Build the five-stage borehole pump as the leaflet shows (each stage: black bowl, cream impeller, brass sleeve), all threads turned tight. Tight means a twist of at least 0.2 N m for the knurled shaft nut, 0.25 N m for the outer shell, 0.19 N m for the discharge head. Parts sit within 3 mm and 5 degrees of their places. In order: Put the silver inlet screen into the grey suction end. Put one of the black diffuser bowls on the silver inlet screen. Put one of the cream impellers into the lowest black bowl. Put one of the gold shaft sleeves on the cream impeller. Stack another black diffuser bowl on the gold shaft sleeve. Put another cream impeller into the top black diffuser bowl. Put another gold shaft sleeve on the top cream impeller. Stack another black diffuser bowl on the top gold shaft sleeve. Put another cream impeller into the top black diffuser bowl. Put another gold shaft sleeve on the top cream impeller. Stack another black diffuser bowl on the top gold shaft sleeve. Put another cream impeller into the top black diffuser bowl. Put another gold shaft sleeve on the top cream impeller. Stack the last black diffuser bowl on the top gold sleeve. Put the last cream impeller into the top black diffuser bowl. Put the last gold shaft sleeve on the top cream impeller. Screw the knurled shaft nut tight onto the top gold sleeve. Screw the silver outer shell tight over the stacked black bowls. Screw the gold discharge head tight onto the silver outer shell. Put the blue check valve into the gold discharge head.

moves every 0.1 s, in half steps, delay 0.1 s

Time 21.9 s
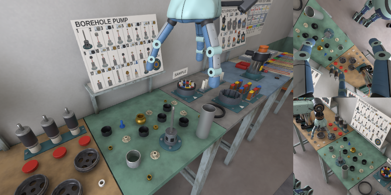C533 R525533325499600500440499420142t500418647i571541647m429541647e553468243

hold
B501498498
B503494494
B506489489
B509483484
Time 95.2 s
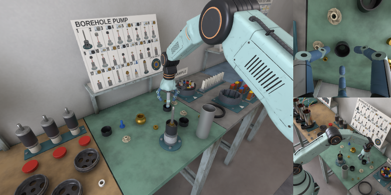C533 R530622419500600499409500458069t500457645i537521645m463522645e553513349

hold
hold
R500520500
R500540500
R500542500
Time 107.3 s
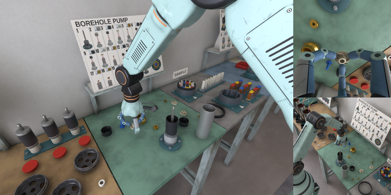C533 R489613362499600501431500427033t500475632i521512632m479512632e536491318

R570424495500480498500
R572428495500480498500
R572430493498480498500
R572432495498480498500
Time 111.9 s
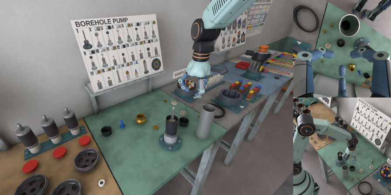C533 R555587384500600499412500453044t500470632i526515633m474515633e568475313

R555570549500556498500
R549580545500554498500
R541588539502550500500
R532592529504546500500
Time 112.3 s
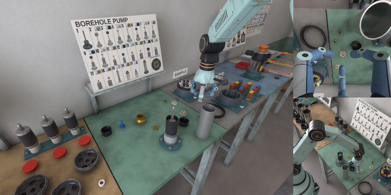C533 R568602395500600498400500493044t500470632i526515633m474515633e571484328

R522588520502538500500
R512580512502528500500
R506564506502518500500
R502546502502508500500
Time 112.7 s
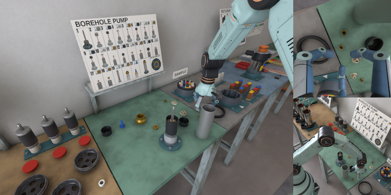C533 R573621400500600499403500522044t500470632i526515633m474515633e573495340

R500526500
hold
hold
hold
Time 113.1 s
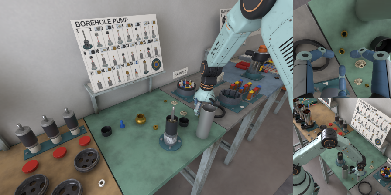C533 R574628400500600500403500526044t500470632i526515633m474515633e573498343

hold
R502524500500502500500t500506500i496497500m504498500
R502546500
R500546502t500505500i496497500m504497500
R500534502t500503500i496498500m504497500
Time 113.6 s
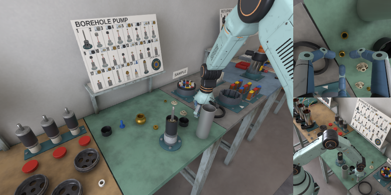C533 R574633400500600500404500527037t500475632i523513633m477514633e573501346

R500518500t500500499i497498498m503498498
Rt500506496i489494494m510494494
Rt500500499i497499499m503499499
Rt500505498i492496496m508496496
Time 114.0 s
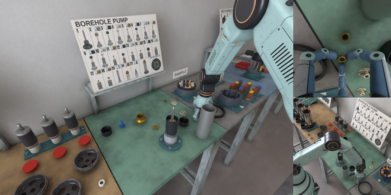C533 R574637400500600500404500527026t500478631i518510631m482510630e573504348

Rt500498502i502501502m498501502
Rt500502502i499499503m500500503
Rt500503503i500500504m500500504
Ri498499502m502499502
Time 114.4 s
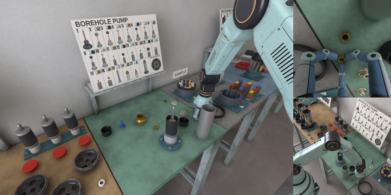C533 R574637400500600500404500527020t500480632i515508632m485509631e573504348

Rt500505500i496498500m504498500
Rt500505500i495497500m504498500
Rt500501499i499499499m501500499
Rt500502498i497498497m503498497
